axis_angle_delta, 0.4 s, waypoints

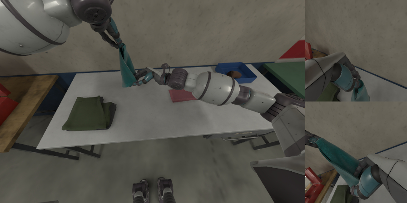R 618 49 1064, -10 92 -37, 99 5 -12, 34, tips 21 31 153, 30 85 155, 6 85 154. L 670 105 1260, 36 -31 -88, -70 -71 -4, 0, tips 20 -45 154, 30 -63 155, 5 -58 153. Base. Head -6 54. Camera 157 -7 1485, 58 -6 -81, -10 -100 0

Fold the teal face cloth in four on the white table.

right position: 0.4 0.2 -0.2; gripper: 2.0; thumb: 0.0 0.5 0.0; index: 0.0 -1.0 0.0; middle: 0.0 -0.9 0.0
left position: 0.1 0.0 0.1; rotation: 0.03 0.11 -0.99 0.5; thumb: 0.7 -4.1 -1.9; index: -0.1 2.7 -1.3; middle: 0.2 0.8 -0.5
base: 0.0 0.0 0.0
head: 0.1 -0.1
